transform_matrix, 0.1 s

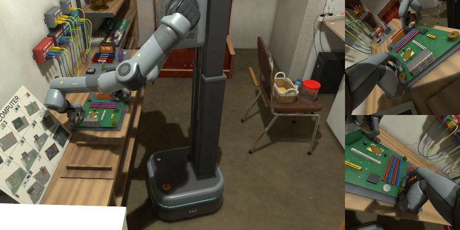R 340 -38 30, 0 0 -100, 86 -51 0, 8, tips 15 29 107, 26 64 109, 6 44 70, -13 41 61. L 559 103 31, 1 0 -100, 34 94 0, 8, tips 17 -29 108, 26 -65 109, 6 -44 67, -13 -41 59. Base. Camera 366 1248 872, -18 -78 -60, -97 23 0
right matrix: 0.507 0.862 0.001 0.340 0.862 -0.507 -0.005 -0.038 -0.003 0.003 -1.000 0.030; gripper: 0.008; thumb: 0.015 0.029 0.107; index: 0.026 0.064 0.109; middle: 0.006 0.044 0.070; ring: -0.013 0.041 0.061
left matrix: -0.941 0.339 0.009 0.559 0.339 0.941 0.001 0.103 -0.008 0.004 -1.000 0.031; gripper: 0.008; thumb: 0.017 -0.029 0.108; index: 0.026 -0.065 0.109; middle: 0.006 -0.044 0.067; ring: -0.013 -0.041 0.059
base: 0.000 0.000 0.000

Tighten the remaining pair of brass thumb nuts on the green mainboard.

right matrix: 0.165 0.986 0.003 0.341 0.986 -0.165 -0.004 -0.038 -0.003 0.003 -1.000 0.030; gripper: 0.011; thumb: 0.016 0.027 0.108; index: 0.026 0.065 0.110; middle: 0.006 0.044 0.073; ring: -0.013 0.041 0.064
left matrix: -1.000 -0.012 0.008 0.559 -0.012 1.000 0.004 0.104 -0.008 0.004 -1.000 0.030; gripper: 0.010; thumb: 0.016 -0.028 0.108; index: 0.026 -0.066 0.109; middle: 0.006 -0.044 0.070; ring: -0.013 -0.041 0.062
